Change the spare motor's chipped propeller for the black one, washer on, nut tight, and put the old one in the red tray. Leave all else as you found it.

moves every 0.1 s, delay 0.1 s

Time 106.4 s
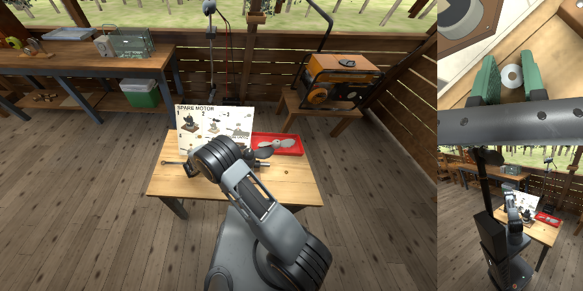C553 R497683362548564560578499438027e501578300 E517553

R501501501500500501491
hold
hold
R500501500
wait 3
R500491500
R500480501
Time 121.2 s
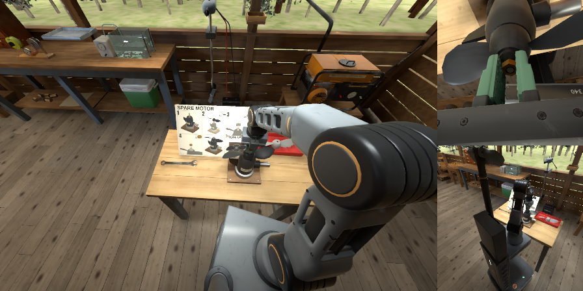C553 R539632344500600500596500473016e547538272 E517553

R501500500500554501500
R501500500500556501500
R501500499499556501500
R501500499499556500500
R501500499499556500500
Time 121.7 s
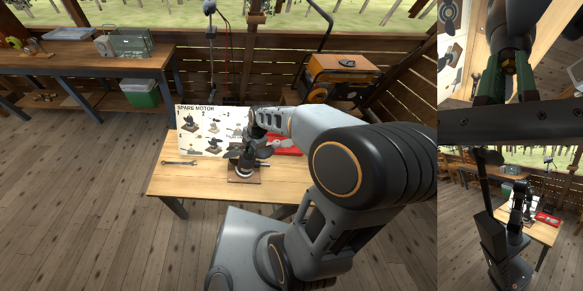C553 R539632344500600500517500401016e547538272 E517553

R501500499500556500500
R501500499500556501500
R500500499500556501500
R500500499499556501500
R500500499499556501500
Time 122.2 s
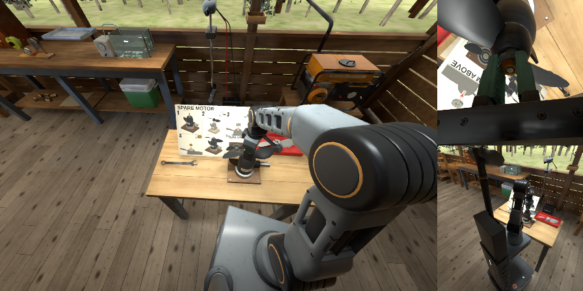C553 R539632344500600500430500428016e547538272 E517553

R500500499499556500500
R500500499499555500500
R500500499500556501500
R500500499500556501500
R500500499500556501500
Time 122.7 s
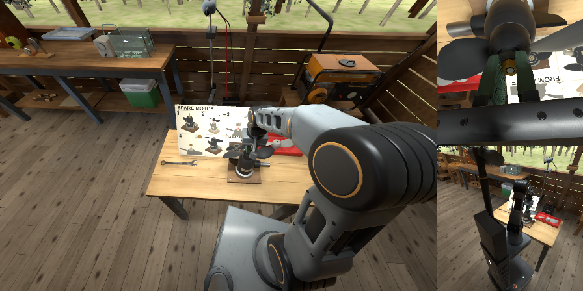C553 R539632343500600500403500525016e547538272 E517553

R500500499499555501500
R500500500499556501500
R500500500500556501500
R500500500500556500500
R500500500500556501500
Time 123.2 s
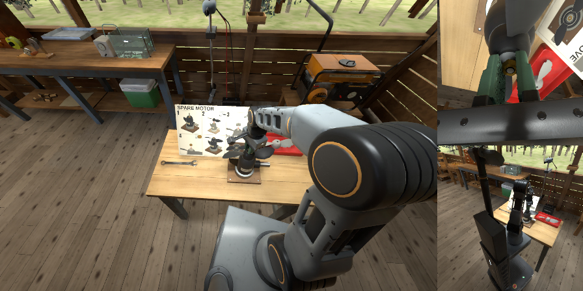C553 R538633344500600500482500598016e547538272 E517553

R500500500500556501500
R500500500499556501500
R500500500499556500500
R500500500500556500500
R500500500500555500500
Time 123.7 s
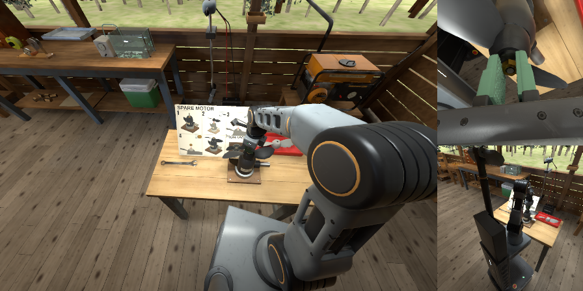C553 R538633344500600500569500572016e547538272 E517553

R500500500500552501500
R500500500500533501500
R500500500500512500500
hold
hold
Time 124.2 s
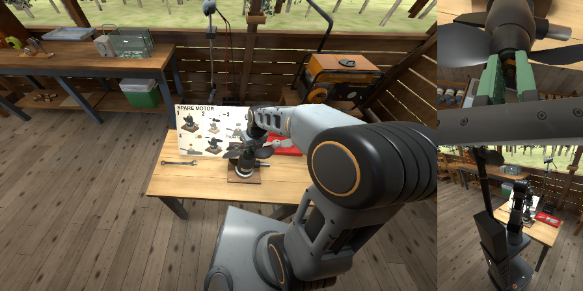C553 R538633344500600500595500530016e547538273 E517553

R500500500500500500510
hold
hold
hold
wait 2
R500500500500496500500
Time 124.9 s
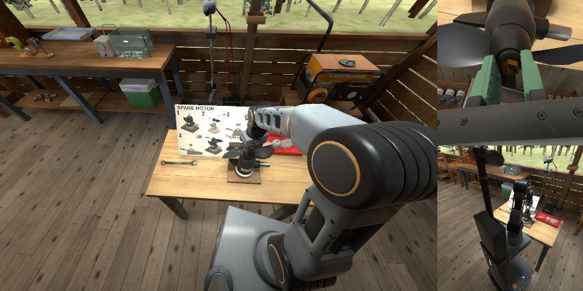C553 R538633344500600500595500530026e547538273 E517553

R500500500500476500500
R500500500500454500500
R501500500500444500500
R501500499500442499500
R500500499500441499500
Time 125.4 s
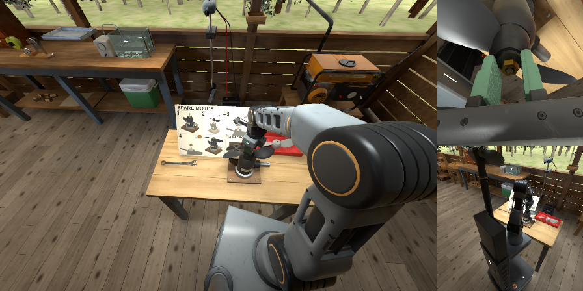C553 R539633344500600500546500589026e547538272 E517553

R500499500500441500500
R500499500500442500500
R500500500500442500500
R500500500500442500500
R500500500501441500500
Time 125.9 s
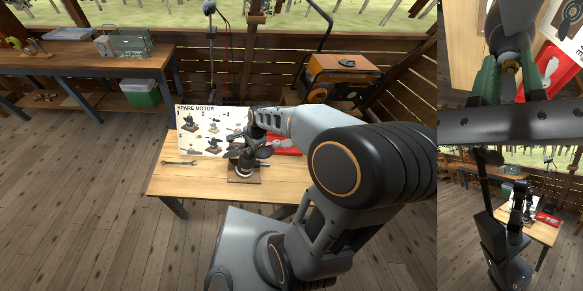C553 R539633344500600500434500575026e547538272 E517553

R500500500501441500500
R500500499500441499500
R501500500500442499500
R500500500500442499500
R500500500500442500500
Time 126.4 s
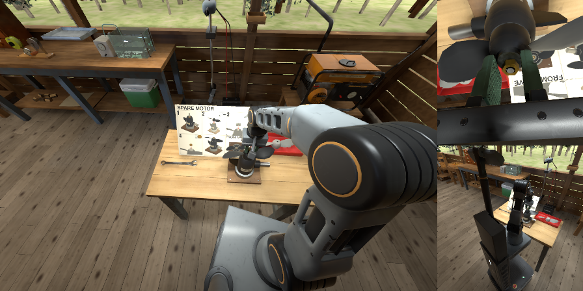C553 R539633344500600500401500487026e547538272 E517553

R500500500500441500500
R500500500501442500500
R500500500501442499500
R500500500500441499500
R500500500500441499500
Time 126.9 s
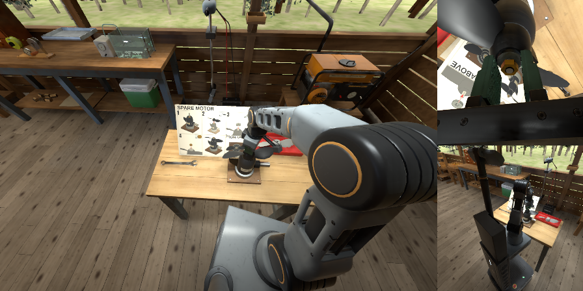C553 R538633344500600500477500403026e547538272 E517553

R500500500500442500500
R500499500500442500500
R501499500501442500500
R501500500501445499486
R500500500500466499500
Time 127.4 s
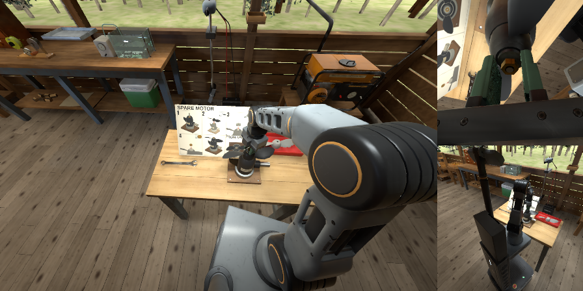C553 R539632344500600500566500425026e547538272 E517553

R499500500500487500500
R500500500
hold
hold
R501500500500505500500
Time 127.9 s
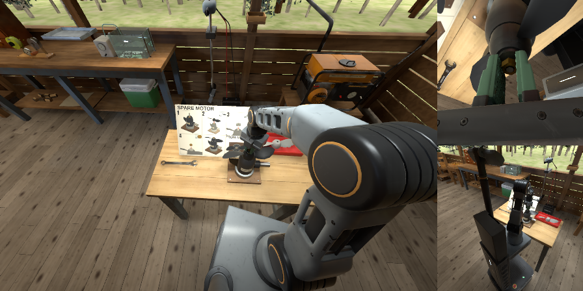C553 R539632344500600500574500432016e547538272 E517553

R501500500500525500495
R500500500500546500500
R501500500500556501500
R501500500499558501500
R501500500499559501500
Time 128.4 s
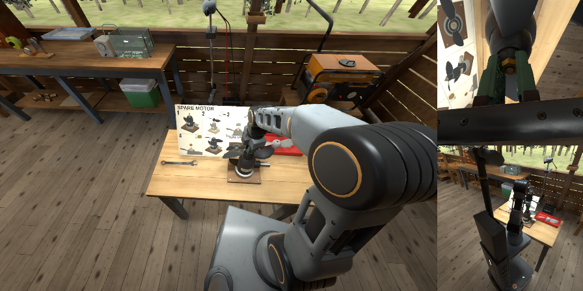C553 R539633344500600500494500400016e547538272 E517553

R501500500500559500500
R501500499500559500500
R501500499499558501500
R501500499499559501500
R501500499499558500500
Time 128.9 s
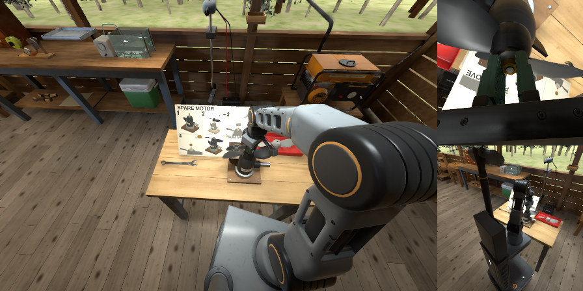C553 R539633344500600500413500450016e547538272 E517553

R500500499499558500500
R500500499500559501500
R500500499500559501500
R500500499499558501500
R500500499499558501500
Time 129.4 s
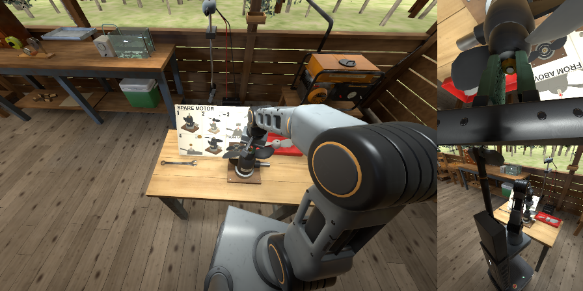C553 R539633344500600500422500562016e547538272 E517553

R500500499500558501500
R500500499500559501500
R500500499500559501500
R500500499500558501500
R500500499499558501500
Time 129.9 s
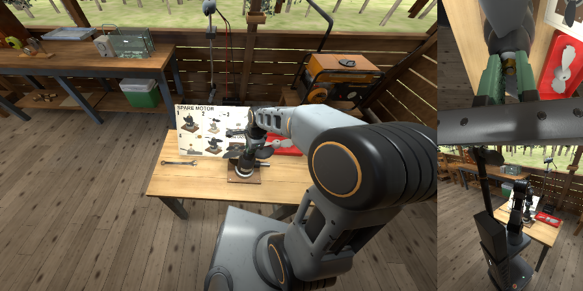C553 R539633344500600500519500598016e547538272 E517553

R500500500499558501500
R500500500500559501500
R500500500500559500500
R500500500499554500500
R500500500500534500500
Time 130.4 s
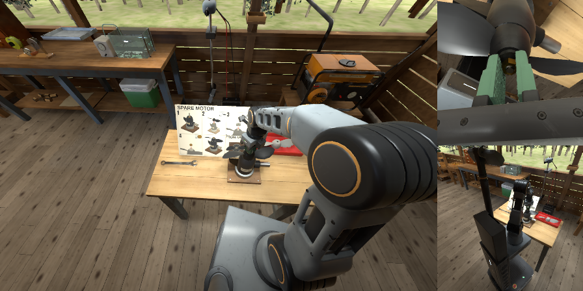C553 R539633344500600500591500541016e547538273 E517553

R500500500500513500500
hold
hold
R500500500500500500510
hold
hold
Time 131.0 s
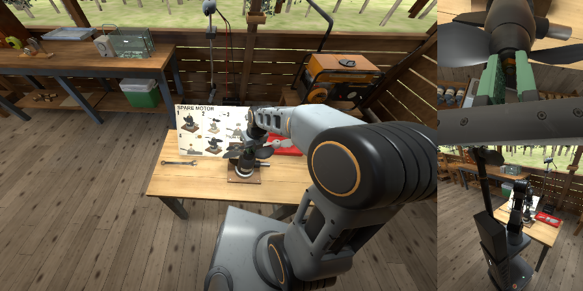C553 R539633344500600500595500530017e547538272 E517553

hold
R500500500500496500500
R500500500500475500500
R500500500500454500500
R500500500500444500500
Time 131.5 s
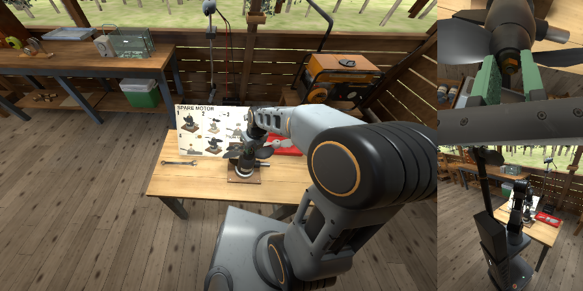C553 R538633344500600500585500553026e547538272 E517553

R500500500500442500500
R500500500500442500500
R500500500501441500500
R501500500501441499500
R501499500500442499500
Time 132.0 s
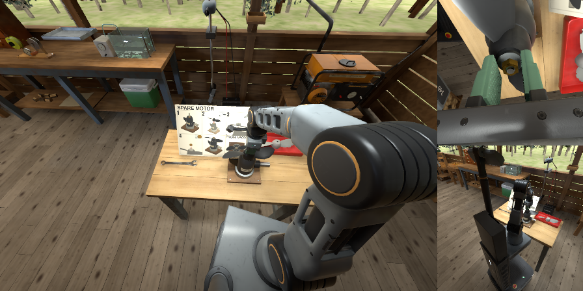C553 R539633344500600500482500598026e547538272 E517553

R500500500500442500500
R500500500500441500500
R500500500500441499500
R500500500500442499500
R500500500500442500500
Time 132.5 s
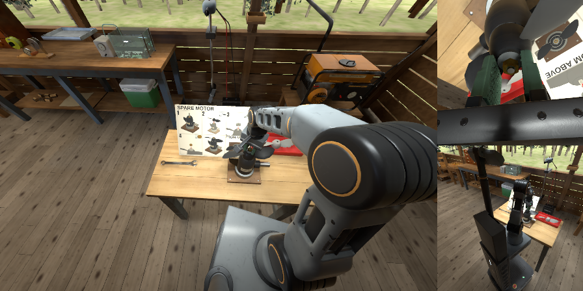C553 R539633344500600500408500540026e547538273 E517553

R500500500500441500500
R500500500501441500500
R500500500501442499500
R500500500500442499500
R500500500500441499500
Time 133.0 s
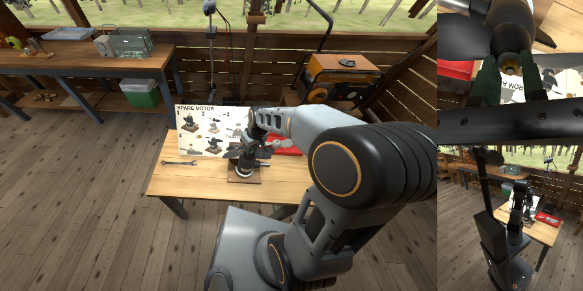C553 R539633344500600500422500437026e547538272 E517553

R500500500500442500500
R500499500500442500500
R500500500500441499500
R500500500501441499500
R500500500500442500500
